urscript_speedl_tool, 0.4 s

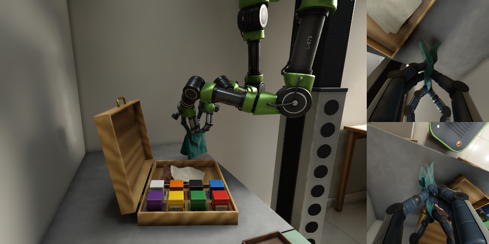R 89 247 925, -21 97 -10, 66 6 -75, 0, tips 0 -7 143, 12 8 145, -12 8 145. L 32 245 871, 15 96 23, -63 -9 77, 0, tips 0 6 143, 12 -8 146, -12 -9 146. Base. Camera 399, 0 22 98, 100 0 0

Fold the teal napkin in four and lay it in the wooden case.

speedl(in_tool([0.006, -0.021, 0.028, 0.00, 0.00, 0.00]), a=5) # right
rq_move(255) # right
set_thumb([0.000, 0.000, 0.000]) # right
set_index([0.000, 0.000, 0.000]) # right
set_middle([0.000, 0.000, 0.000]) # right
speedl(in_tool([0.011, 0.020, 0.031, 0.00, 0.01, 0.00]), a=5) # left
rq_move(255) # left
set_thumb([0.000, 0.000, 0.000]) # left
set_index([0.000, 0.000, 0.000]) # left
set_middle([0.000, 0.000, 0.000]) # left
set_base([0.000, 0.000, 0.000])
